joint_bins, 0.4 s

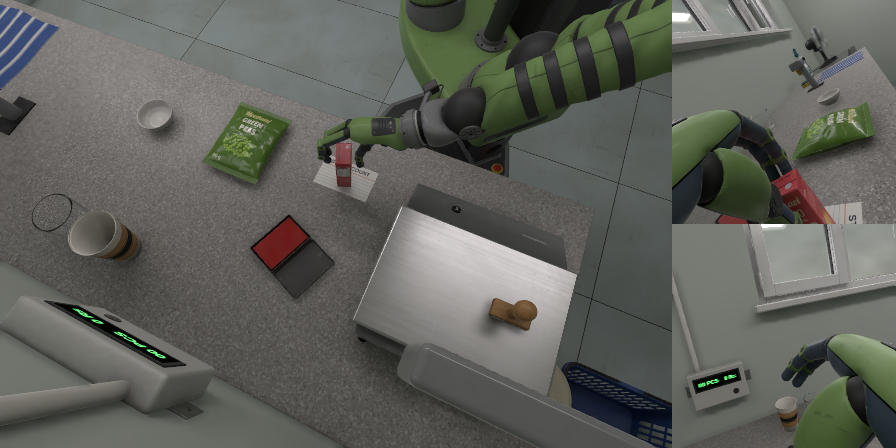R joints -29 4 -7 105 58 17 -34, 590 11 364, 17 78 -60, 92 9 39, 118, tips 15 -28 141, 23 110 144, 6 110 144. L joints -51 -17 -59 140 -47 -7 3, 514 290 84, 40 -15 -90, -84 32 -43, 56, tips 15 -5 146, 23 -76 144, 6 -77 144. Torso joints 378. Camera 630 635 714, -7 -33 -94, -94 35 -5

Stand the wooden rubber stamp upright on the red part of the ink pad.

128 128 128 128 128 128 128 255 128 128 128 128 128 128 128 128 128 153 110 169 120 136 160 132 126 128 129 128 128 128 128 128 128 128 128
